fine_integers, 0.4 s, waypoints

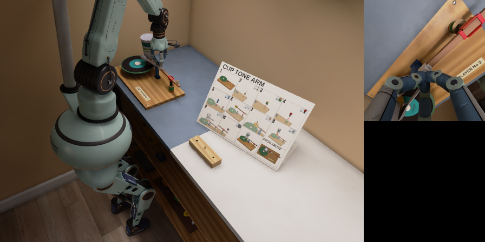R 356 189 952, 1 1 -100, -97 -22 -1, 0, tips 0 -6 147, 6 4 146, -6 4 146. Base. Camera -249 -906 1716, 41 60 -69, 84 -55 3
35555,18890,95224,-24493,19484,-92,0,0,-554,14669,558,434,14642,-596,423,14644,0,0,0

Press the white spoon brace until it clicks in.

35391,18814,93123,-24571,19548,-4,6700,0,3682,10566,-3848,-2258,8407,3883,-2180,8357,3,3,-1
